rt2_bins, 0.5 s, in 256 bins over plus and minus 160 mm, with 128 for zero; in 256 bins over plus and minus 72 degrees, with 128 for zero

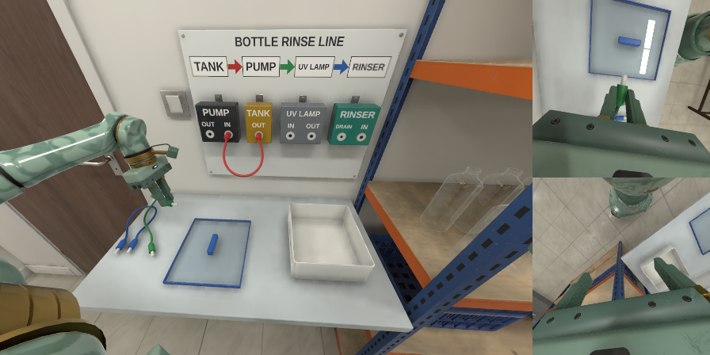R 309 -161 1274, 0 0 -100, 0 100 0, 110. L 359 498 1029, 2 -23 -97, -94 -34 6, 17. Base. Head 29 34. Camera 145 43 1388, 72 39 -57, 48 -88 0

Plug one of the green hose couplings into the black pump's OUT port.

0 128 128 128 128 128 128 0 160 101 185 132 125 188 255 128 128 128 128 128
